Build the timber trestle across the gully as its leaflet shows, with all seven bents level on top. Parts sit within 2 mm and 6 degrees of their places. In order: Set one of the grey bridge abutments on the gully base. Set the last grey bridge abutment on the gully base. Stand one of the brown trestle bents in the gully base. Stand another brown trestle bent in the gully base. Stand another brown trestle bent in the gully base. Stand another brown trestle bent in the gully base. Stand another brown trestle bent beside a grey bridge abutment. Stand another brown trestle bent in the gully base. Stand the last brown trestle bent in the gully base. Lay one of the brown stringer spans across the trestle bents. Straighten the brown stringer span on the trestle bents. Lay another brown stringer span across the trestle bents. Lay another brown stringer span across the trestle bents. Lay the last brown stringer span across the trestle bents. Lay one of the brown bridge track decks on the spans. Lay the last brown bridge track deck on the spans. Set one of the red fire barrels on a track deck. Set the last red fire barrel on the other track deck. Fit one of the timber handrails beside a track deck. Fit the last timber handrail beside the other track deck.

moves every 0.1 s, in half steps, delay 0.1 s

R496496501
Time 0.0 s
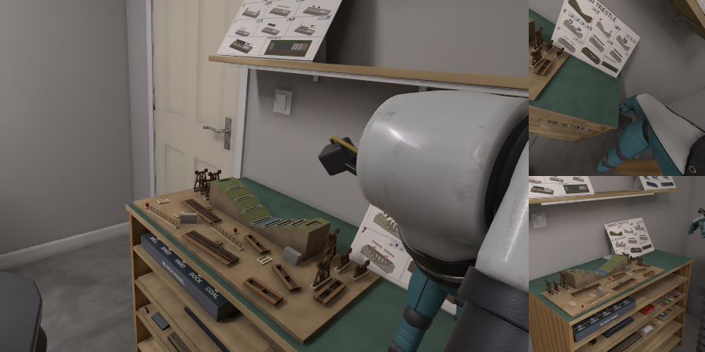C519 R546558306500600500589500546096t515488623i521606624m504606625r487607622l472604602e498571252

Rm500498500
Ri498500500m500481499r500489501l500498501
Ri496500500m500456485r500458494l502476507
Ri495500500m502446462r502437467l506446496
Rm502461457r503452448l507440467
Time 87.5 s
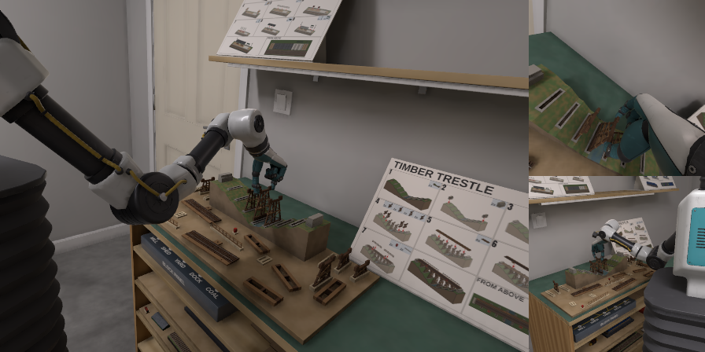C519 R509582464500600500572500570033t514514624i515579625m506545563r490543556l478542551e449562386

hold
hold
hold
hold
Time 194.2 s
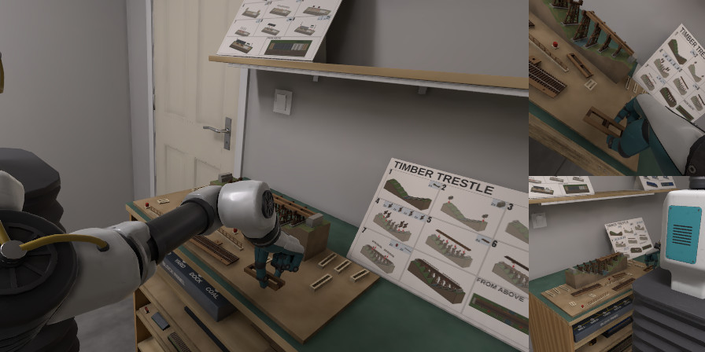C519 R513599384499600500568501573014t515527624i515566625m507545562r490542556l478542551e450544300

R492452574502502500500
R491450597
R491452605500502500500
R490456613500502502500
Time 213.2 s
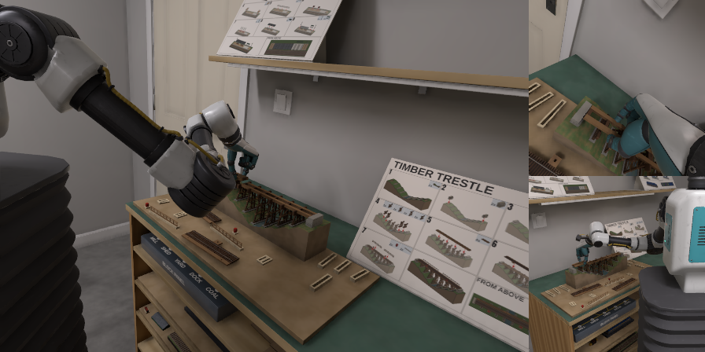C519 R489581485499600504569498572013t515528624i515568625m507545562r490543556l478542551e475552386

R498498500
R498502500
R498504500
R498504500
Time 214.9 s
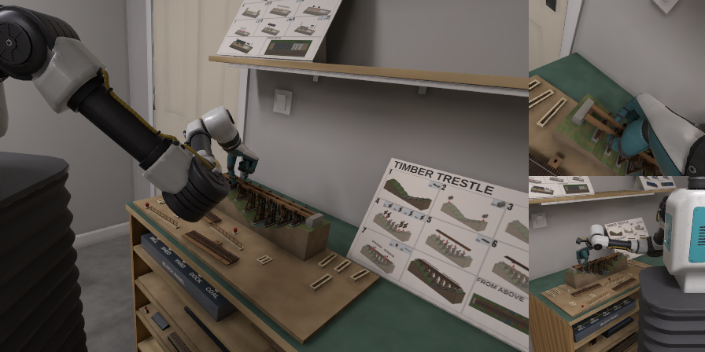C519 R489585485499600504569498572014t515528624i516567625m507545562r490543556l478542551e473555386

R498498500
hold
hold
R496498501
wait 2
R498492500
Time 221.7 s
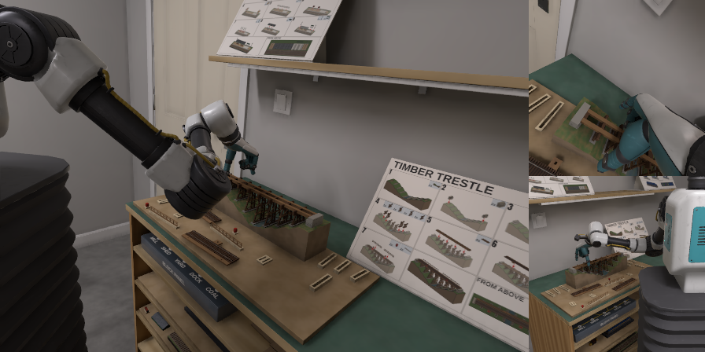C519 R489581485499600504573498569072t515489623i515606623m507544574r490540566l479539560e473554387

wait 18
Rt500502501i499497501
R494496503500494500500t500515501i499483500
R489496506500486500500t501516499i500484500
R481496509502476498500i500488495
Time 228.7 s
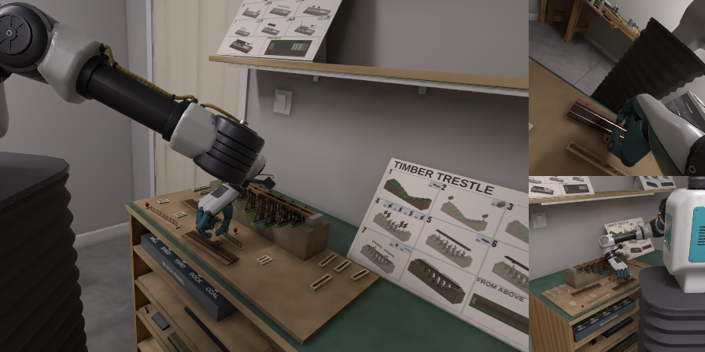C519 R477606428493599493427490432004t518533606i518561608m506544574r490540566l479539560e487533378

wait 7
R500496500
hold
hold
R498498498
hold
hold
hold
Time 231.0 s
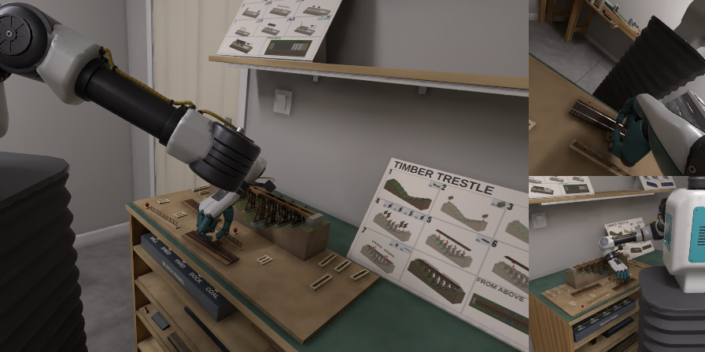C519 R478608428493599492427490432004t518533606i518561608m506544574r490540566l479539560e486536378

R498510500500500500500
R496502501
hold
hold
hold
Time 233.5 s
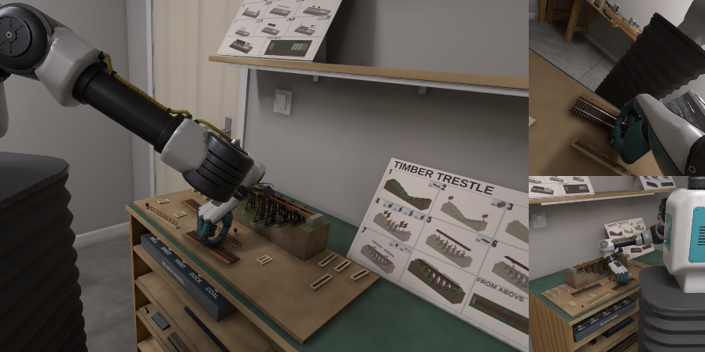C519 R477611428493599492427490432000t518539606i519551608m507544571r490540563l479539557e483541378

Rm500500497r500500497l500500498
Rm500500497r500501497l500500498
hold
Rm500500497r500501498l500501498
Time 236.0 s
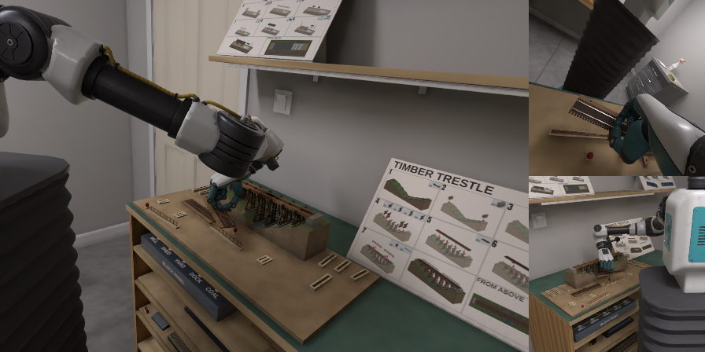C519 R480594448490599495404490473000t518539606i519551608m507545563r490542556l478541551e487532385

R503448558500544498500
R503442556500544500500
R501452555502542500500
R500470553502542500500
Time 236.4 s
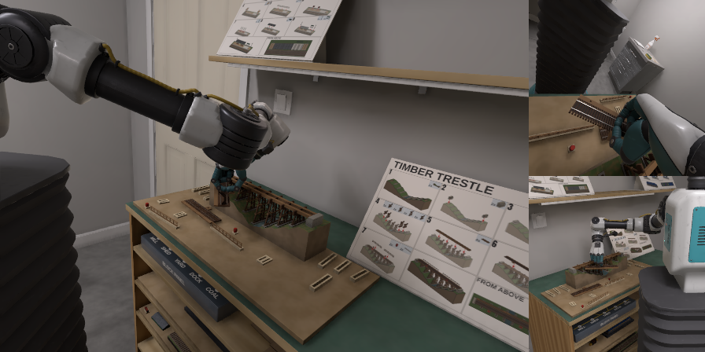C519 R481584460490599498401490502000t518539606i519551608m507545563r490542556l478541551e488529388

R500488551500542500500
R501494546500544500500
R499496545500544498500
R501496542500544498500
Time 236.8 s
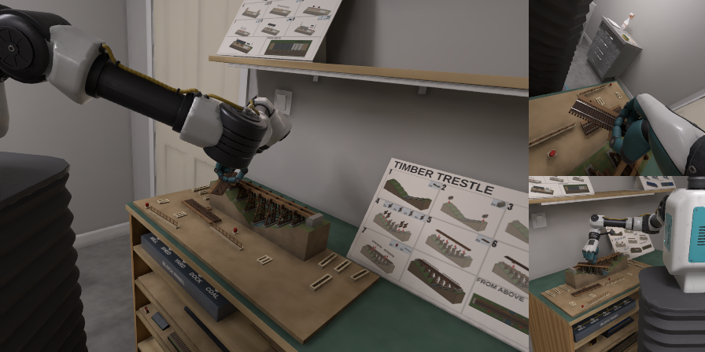C519 R482582469490599500405490530000t518539606i519551608m507545563r490542556l478541551e488529390

R500494540500542500500
R500492538500544500500
R500492536502544498500
R502492536502544498500
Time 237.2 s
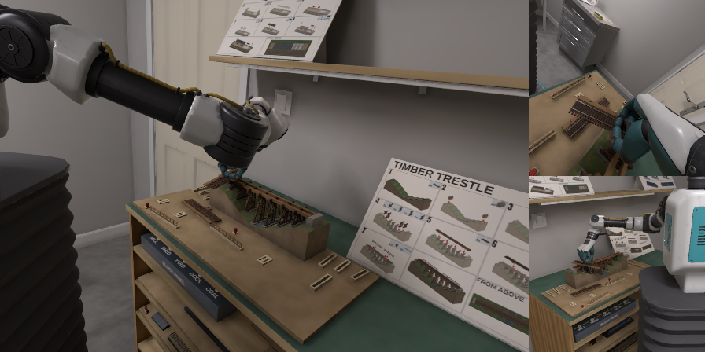C519 R482582477490600502418491557000t518539606i519551608m507545563r490542556l478541551e489528389

R501492532500542500500
R503494530500542500500
R504496528500544500500
R504496528502544500500
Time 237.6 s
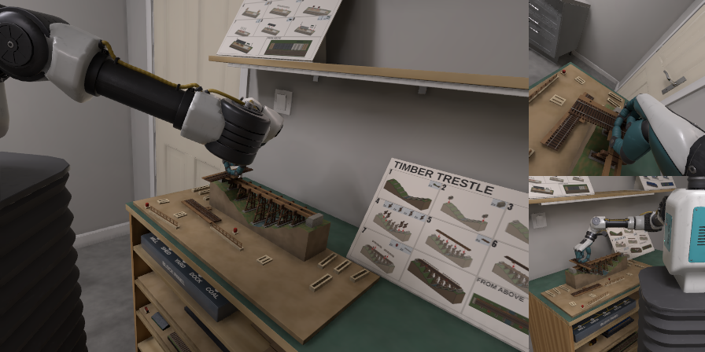C519 R483581484492600504438491578000t518539606i519551608m507545563r490542556l478541551e490526387

R504496524500542500500
R504496522500542500500
R503496518500544500500
R505496515500544500500
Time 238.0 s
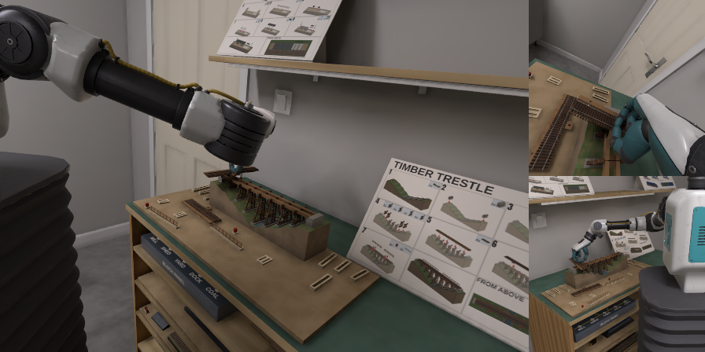C519 R484581489493600506462491592000t518539606i519551608m507545563r490542556l478541551e490527385

R504496512500544500500
R506498509500544500500
R503498506500544500500
R504498501500544500500
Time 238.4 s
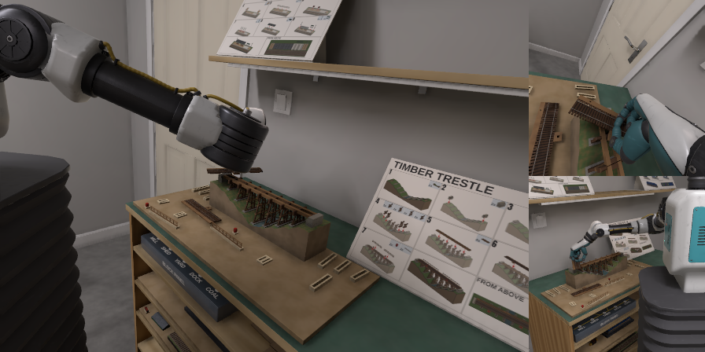C519 R486581491495600508491492599000t518539606i519551608m507545563r490542556l478541551e489529383

R504496499500544498500
R503496495500542498500
R503496491500544500500
R504498487500544500500
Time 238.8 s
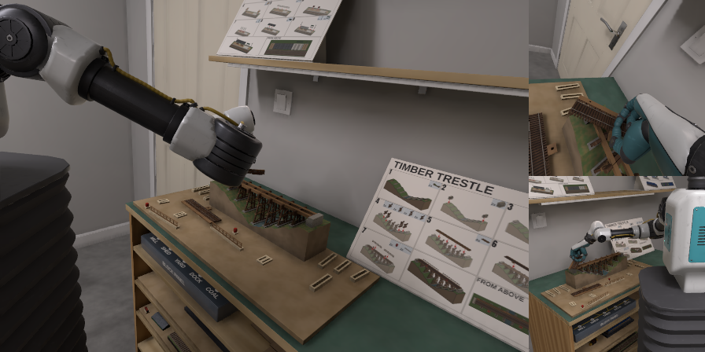C519 R487581491498600509520492598000t518539606i519551608m507545563r490542556l478541551e486535382

R506498485500544500500
R507498481500542500500
R508498476500544500500
R510498474500542500500
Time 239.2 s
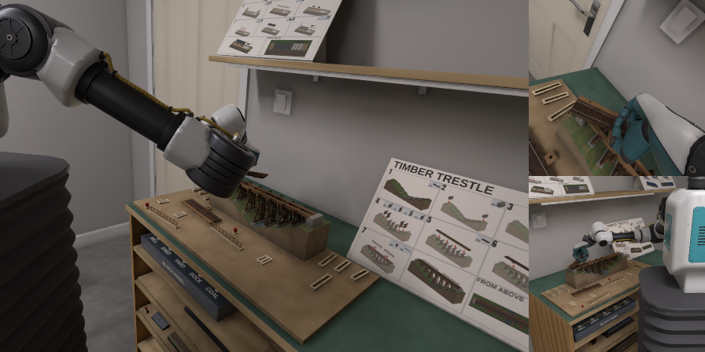C519 R489581488500600509547492588000t518539606i519551608m507545563r490542556l478541551e484540381

R510498472500542500500
R511498470498542500500
R510498472498538500500
R510500476500532500500
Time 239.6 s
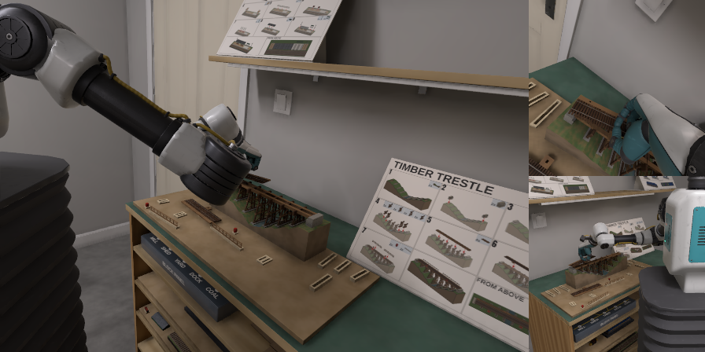C519 R492581482502600509571493570000t518539606i519551608m507545563r490542556l478541551e482543379

R507504483500522500500
R502508489500512500500
R499506496
hold
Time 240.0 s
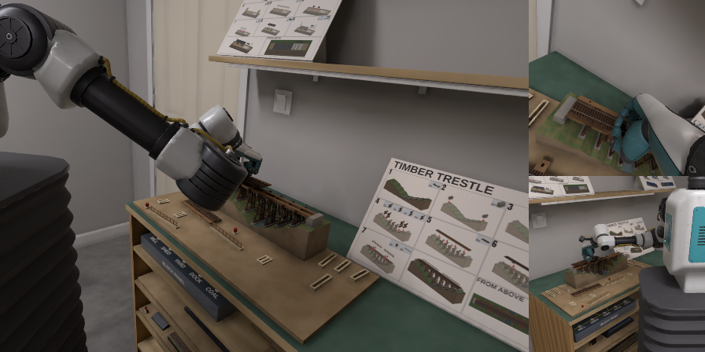C519 R493582479503600509579492560000t518539606i519551608m507545563r490542556l478541551e481545379

hold
R496498501
hold
hold
hold
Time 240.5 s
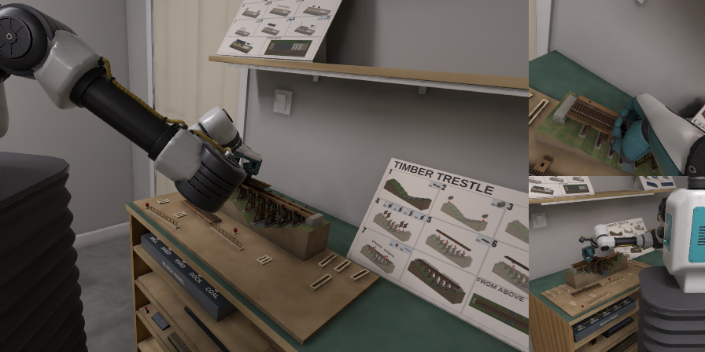C519 R493583479503600509579492561000t518539606i519551608m507545563r490542556l478541551e480546379

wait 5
R498498500502500500500
R496500503506500501500
R496502503506500501500
R496500501
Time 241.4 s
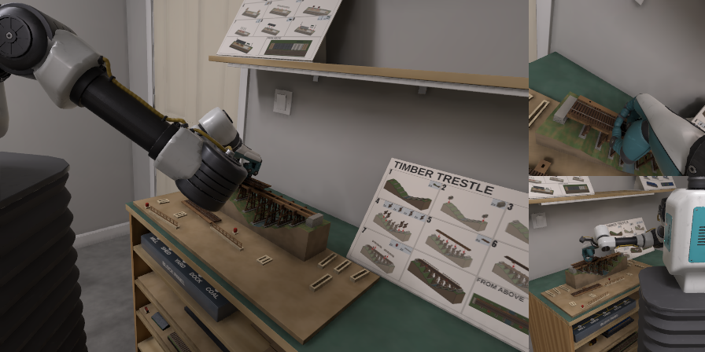C519 R493583479502599511579491560000t518539606i519551608m507545563r490542556l478541551e481545378

hold
hold
R496500501
R498502500
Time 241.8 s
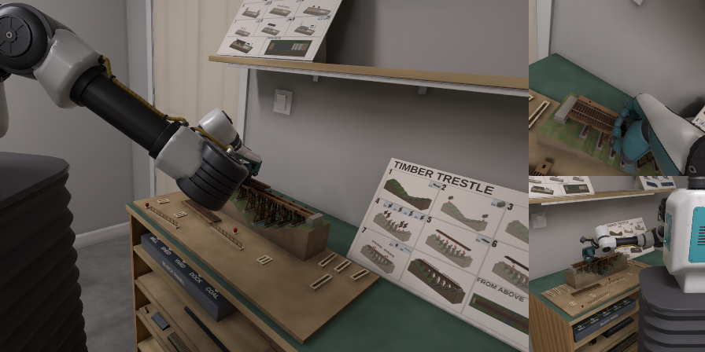C519 R493583479502599512579491560000t518539606i519551608m507545563r490542556l478541551e481544377

R498504500
R498504502
hold
R498502502
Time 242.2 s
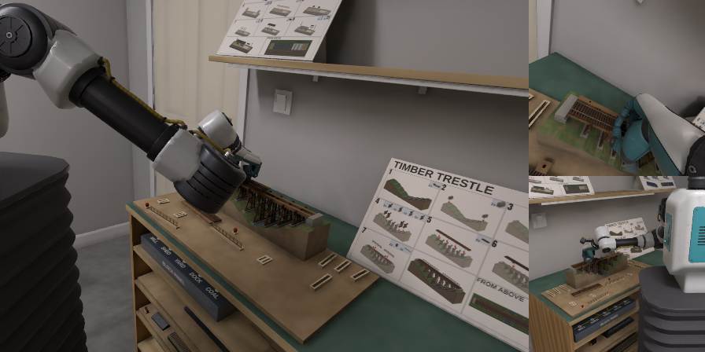C519 R493585479502599512579491560000t518539606i519551608m507545563r490542556l478541551e480546377

R498502500
R496504501
R496502501i501494496r500501500
hold
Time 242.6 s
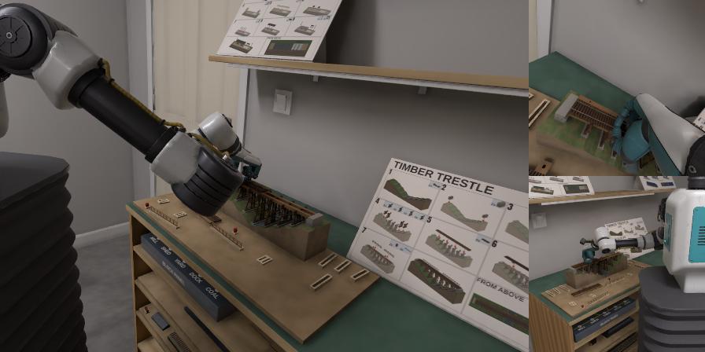C519 R493586479502599512579491560000t518539606i519551608m507545563r490542556l478541551e479547377

hold
R498498500t500503499i500497498
R498496500t500501500i500499500r500499500
Rt500498500i500502500
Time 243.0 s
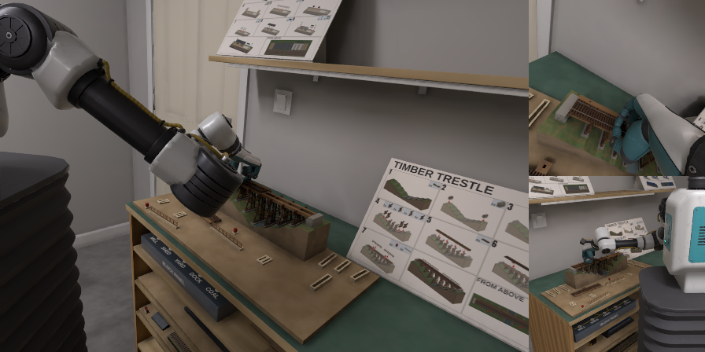C519 R493585479502599512579491560000t518539606i519551608m507545563r490543556l478541551e479548377

R498492500t500492500i499510500m500499503r500498502l500499501
R498480500t500494501m500498504r500497503l500499503
R494468501t500497500i499506500m500500506r500499506l501497504
R482466499500502498500m499500506l501499505
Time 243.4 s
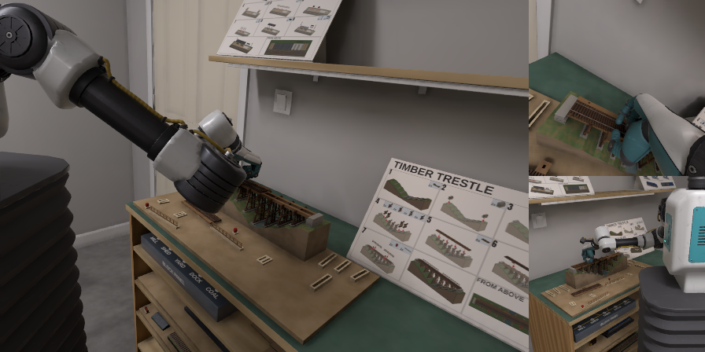C519 R493583479502599512579491560004t518533607i518560608m507543566r490540559l478540553e480546377

R465472498m499500506r500499503
R441484497497502496500m500499504r500500502l500500502
R424496496497502496500m500500502r500500502l500500502
R412514496495504497500m500500502r500500502
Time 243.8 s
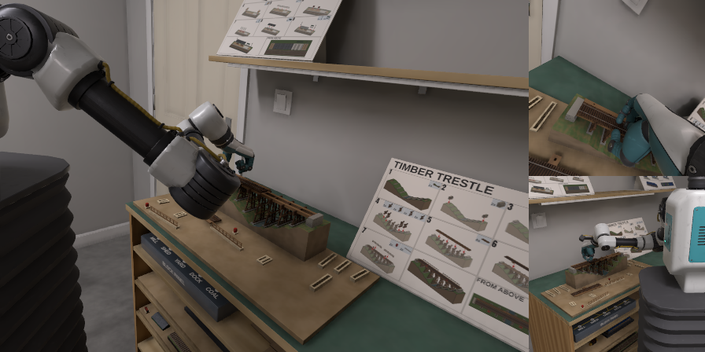C519 R486579478504599511580490559004t518533606i518561608m506543573r490540563l478539557e478550379

R408528495495504495500r500500502l501500502
R408544495495504495500
R416564493495504497500
R430580493495504497500r500500501
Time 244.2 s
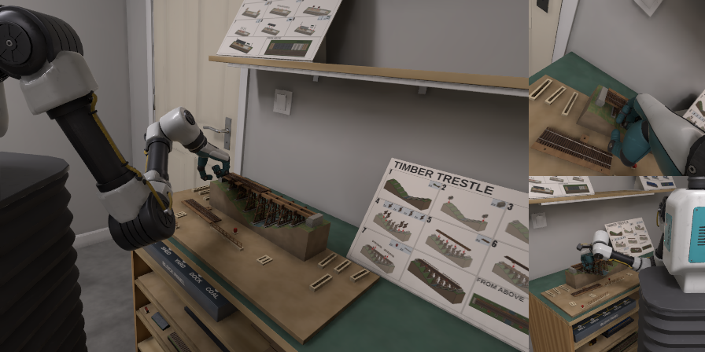C519 R469586477507599509581489558004t518533606i518561608m506543574r490540565l479539559e448574386

R452588494
R473580496
R489562498
R496540499
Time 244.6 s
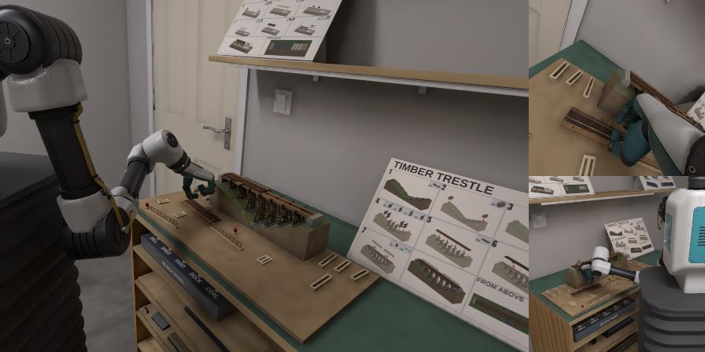C519 R460602476508599507582490557004t518533606i518561608m506543574r490540566l479539560e428581383

R496518501
hold
hold
hold
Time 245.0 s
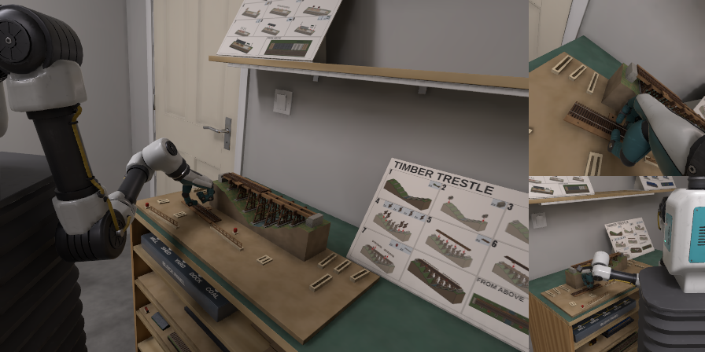C519 R460606476508599507582489557004t518533606i518561608m506543574r490540566l479539560e426581381

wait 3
R498508500
R498520500
R498526498
R500522500
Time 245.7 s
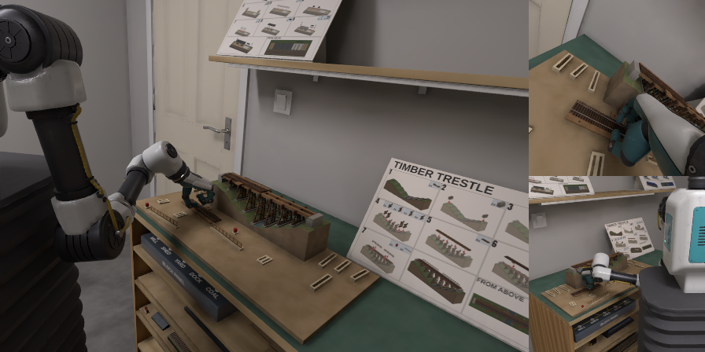C519 R460609476508599507582490557004t518533606i518561608m506543574r490540566l479539560e426581381

R500512500
hold
hold
hold
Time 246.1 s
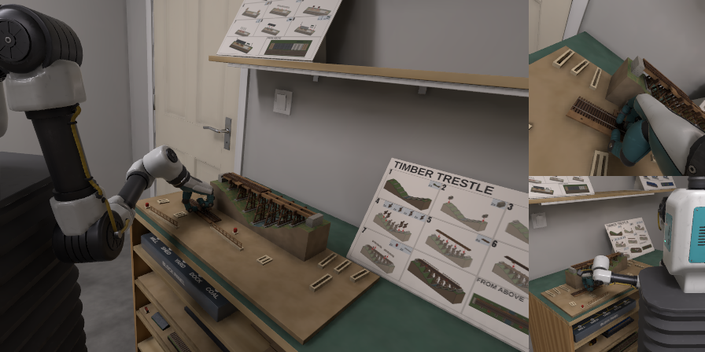C519 R460611476508599507582489557004t518533606i518561608m506543574r490540566l479539560e425582380

hold
R498498500
R498500500
hold
R498502500
Rt500499500
Rt500504500i501495500
R498500500
Ri500495500
Ri500495500
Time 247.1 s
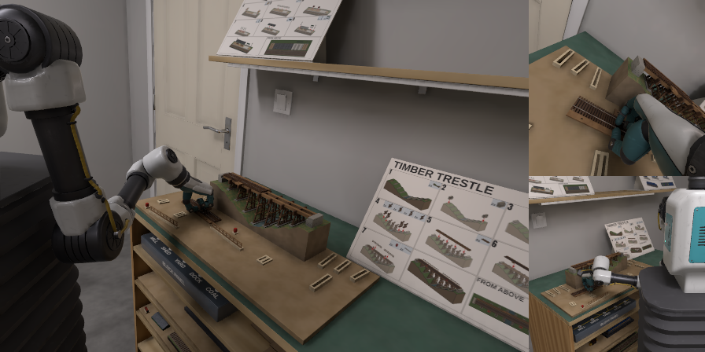C519 R460611476508599507582489557000t518537606i519557608m506543574r490540566l479539560e425582380

R498500500i500495500
Rt500502501
Ri500498500
Rt500504500i500500501
Rt500504500i500500499
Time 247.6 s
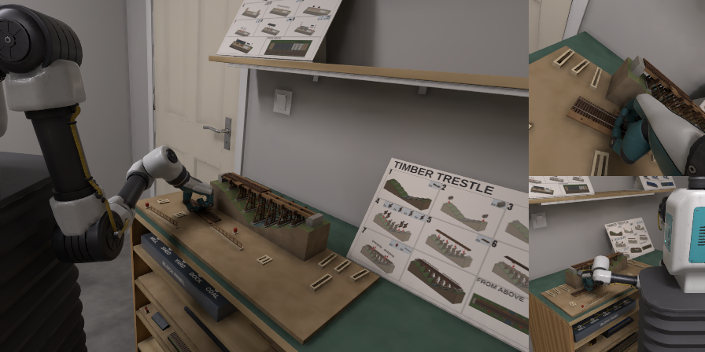C519 R460611476508599507582489557000t517540606i519553608m506543574r490540566l479539560e425582380

Rt500501499i500498499m500501499
R498500500t501503498i501495498m500500498r500501498l500500498
Rt501504497i501493497m500500497r500500497
Rm500500497r500500497l501500497
Rm500500497r500500497
Rm500500497r500500497l501501497
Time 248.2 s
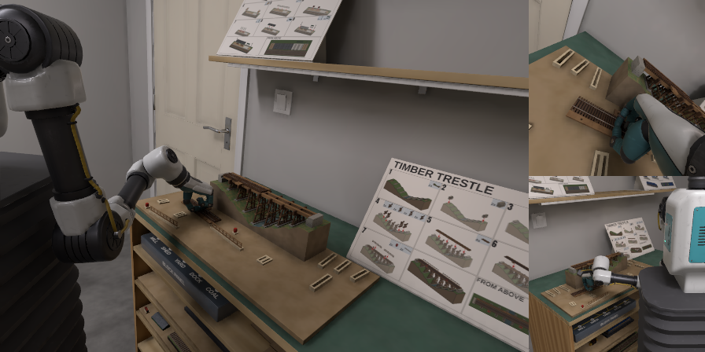C519 R460611476508599507582489557000t518540606i519552608m506544571r490540563l479539557e425582380

Rm500500497r500500497
Rm500500497r500500497l500500498
Rm500500497r500501497l500500498
hold
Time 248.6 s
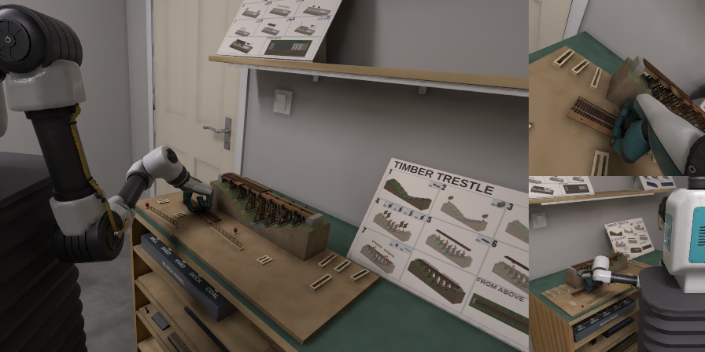C519 R460611476508599507582489557000t518540606i519552608m507544567r490540559l479540554e425582380

Rm500500497r500501498l500501498
R498492500
R498484500
R498472500m500501499r499501499l500501499
R498466500
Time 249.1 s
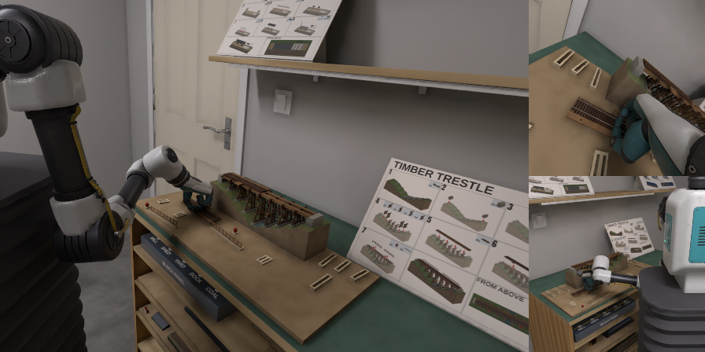C519 R460610476508599507582490557000t518540606i519552608m507544564r490541557l479541552e425582380

R498460500
R498460500t501506497r500502499
R498472500
hold
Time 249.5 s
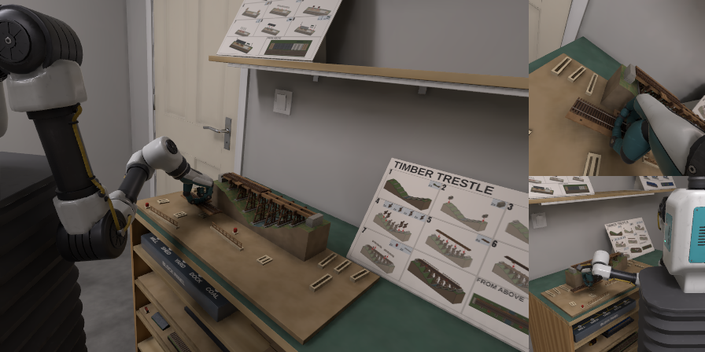C519 R460604476508599507582489557000t518540606i519552608m507545563r490542556l478541551e426581382

hold
hold
R497488492500504500500
R493480483500510500500
R489480469500518500500
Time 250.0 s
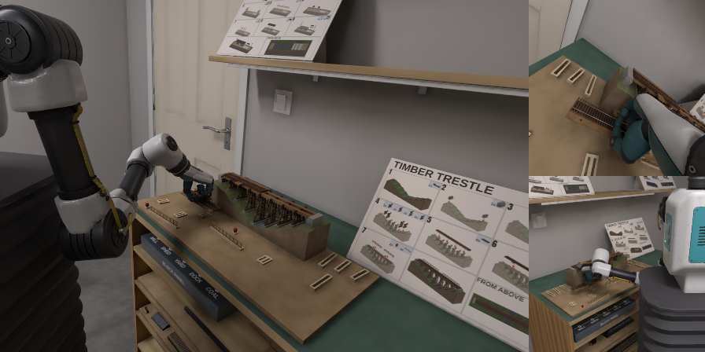C519 R460602476508599507582490556000t518540606i519552608m507545563r490543556l478542551e427581382

R487486458498526500500
R485492448498532500500
R485498444500536502500
R485506446500534502500
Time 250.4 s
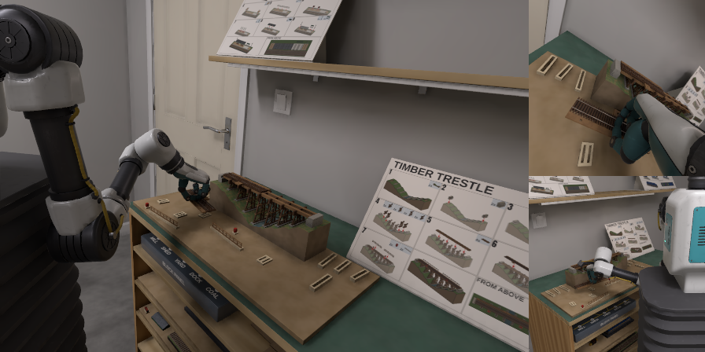C519 R458600468509599505590490543000t518540606i519552608m507545563r490543556l478542551e422582380

R486512454500530500500
R488516465500522500500
R492520477500514500500
hold
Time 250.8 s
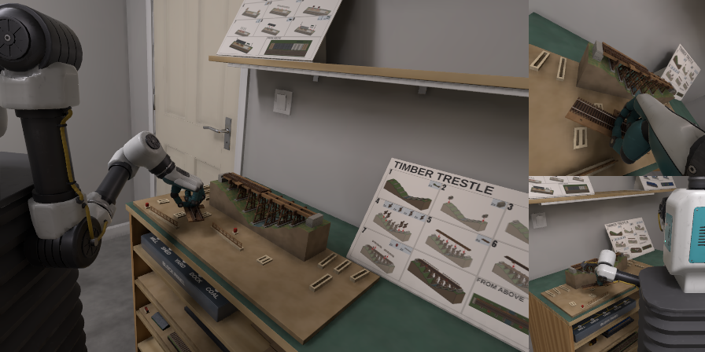C519 R456602459509600504597490523000t518540606i519552608m507545563r490543556l478542551e416583376

R497504496498502500500
hold
hold
hold
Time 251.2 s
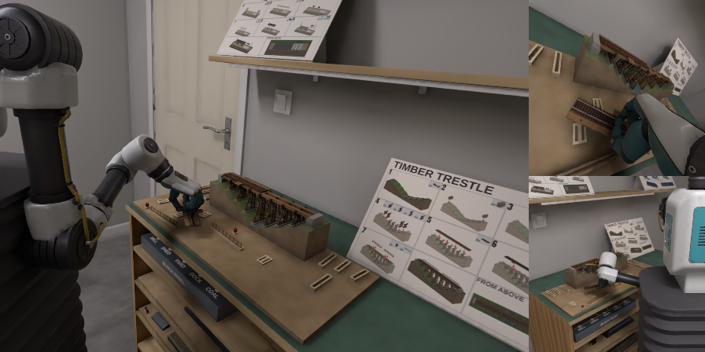C519 R456604457509600503597491521000t518540606i519552608m507545563r490543556l478542551e415582375

B500500497
B500500486
B500500472
B500500458
B500500446
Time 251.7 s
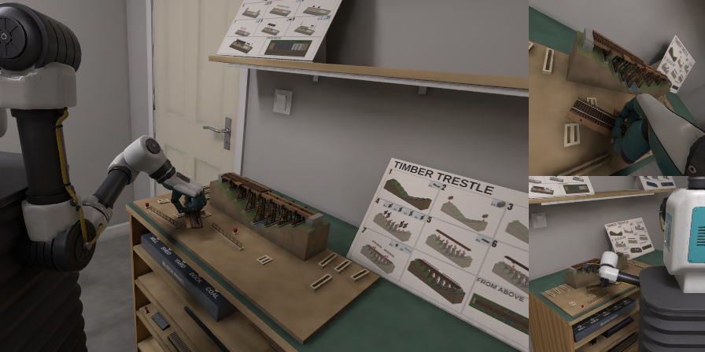C519 R459604453509600503598491517000t518540606i519552608m507545563r490543556l478542551e415582373

B500500436
B500500429
B500500426
B500500426
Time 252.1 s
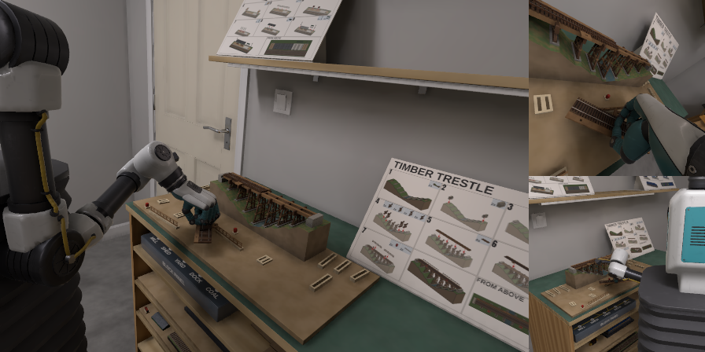C519 R471604435509600501600491499000t518540606i519552608m507545563r490543556l478542551e413582364

B500500430
B500500436
B500500446
B500500458
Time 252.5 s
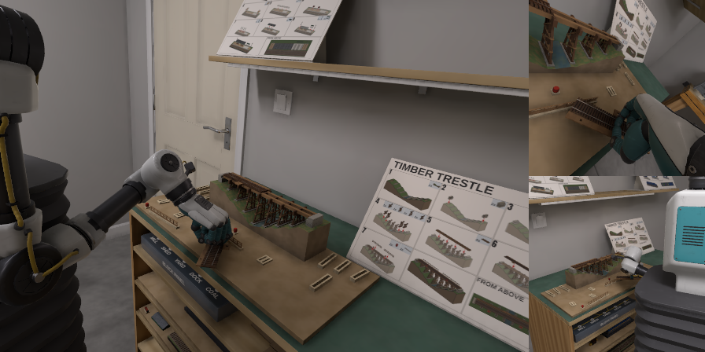C519 R481604412509600499597491478000t518540606i519552608m507545563r490543556l478542551e409582354

B499500471
B499500486
hold
hold
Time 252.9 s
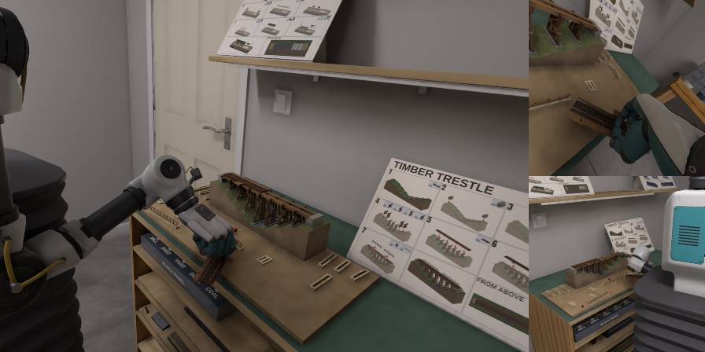C519 R483604401509600499595491469000t518540606i519552608m507545563r490543556l478541551e407582350

hold
R510486500500506500500 B500500500
R526474496500512500500
R552472494500522500500
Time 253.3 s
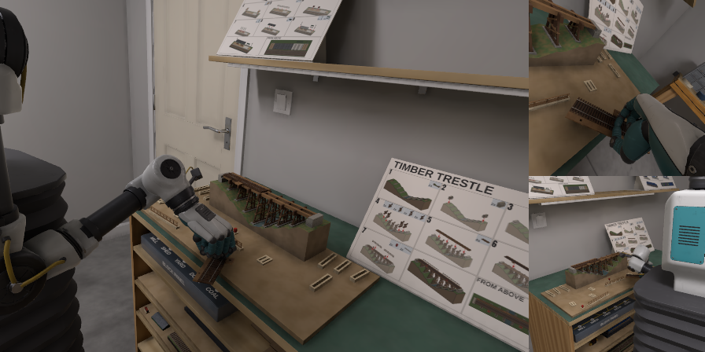C519 R484603401509600498594491468000t518540606i519552608m507545563r490543556l478542551e407582351

R573482490500530500500
R589490488502538500500
R597496484502542500500
R597504484500542500500
